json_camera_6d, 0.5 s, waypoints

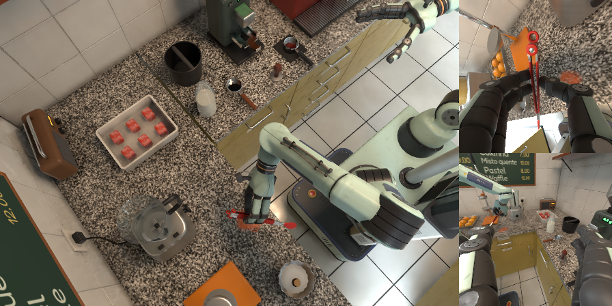R 465 -370 985, -90 42 11, -36 -86 36, 152, tips 0 -92 177, 15 90 178, -15 90 178. L 65 201 1012, -23 86 45, -26 -50 82, 8, tips 0 16 175, 15 -15 176, -15 -15 177. Camera 1206, -1 -32 -95
{"right": {"position": [0.465, -0.370, 0.985], "rotation": [-0.249, -0.283, -0.926, -0.355, -0.863, 0.359], "gripper": 0.152, "thumb": [0.000, -0.092, 0.177], "index": [0.015, 0.090, 0.178], "middle": [-0.015, 0.090, 0.178]}, "left": {"position": [0.065, 0.201, 1.012], "rotation": [-0.936, -0.071, -0.344, -0.264, -0.503, 0.823], "gripper": 0.008, "thumb": [0.000, 0.016, 0.175], "index": [0.015, -0.015, 0.176], "middle": [-0.015, -0.015, 0.177]}}

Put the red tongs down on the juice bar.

{"right": {"position": [0.465, -0.370, 0.985], "rotation": [-0.249, -0.283, -0.926, -0.356, -0.863, 0.359], "gripper": 0.152, "thumb": [0.000, -0.092, 0.177], "index": [0.015, 0.090, 0.178], "middle": [-0.015, 0.090, 0.178]}, "left": {"position": [0.012, 0.147, 1.064], "rotation": [-0.942, -0.324, 0.085, 0.266, -0.567, 0.779], "gripper": 0.000, "thumb": [0.000, 0.000, 0.168], "index": [0.015, -0.001, 0.170], "middle": [-0.015, -0.004, 0.172]}}
